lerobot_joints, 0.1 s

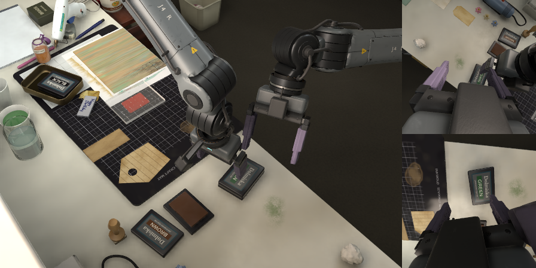R joints 84 25 -125 88 -53 9 -2, 423 -157 72, -21 9 -97, 41 91 -1, 94. L joints 23 13 -66 106 10 -85 45, 443 -54 162, 53 -10 -84, -22 -98 -2, 92. Torso joints 649. Base. Camera 1021 -78 884, -63 -13 -76, -18 98 -2
{"right_j1.pos": 83.9, "right_j2.pos": 25.0, "right_j3.pos": -125.4, "right_j4.pos": 87.8, "right_j5.pos": -52.9, "right_j6.pos": 8.9, "right_j7.pos": -2.4, "right_grip.pos": 100, "left_j1.pos": 23.4, "left_j2.pos": 12.5, "left_j3.pos": -65.8, "left_j4.pos": 105.7, "left_j5.pos": 10.0, "left_j6.pos": -85.2, "left_j7.pos": 44.9, "left_grip.pos": 98, "t1.pos": 648.6, "forward.pos": 0.0, "left.pos": 0.0, "turn_left.pos": 0.0}

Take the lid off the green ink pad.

{"right_j1.pos": 84.0, "right_j2.pos": 24.6, "right_j3.pos": -125.3, "right_j4.pos": 87.4, "right_j5.pos": -53.3, "right_j6.pos": 9.3, "right_j7.pos": -2.0, "right_grip.pos": 100, "left_j1.pos": 22.9, "left_j2.pos": 12.5, "left_j3.pos": -65.3, "left_j4.pos": 106.1, "left_j5.pos": 9.6, "left_j6.pos": -85.6, "left_j7.pos": 44.3, "left_grip.pos": 94, "t1.pos": 648.6, "forward.pos": 0.0, "left.pos": 0.0, "turn_left.pos": 0.0}
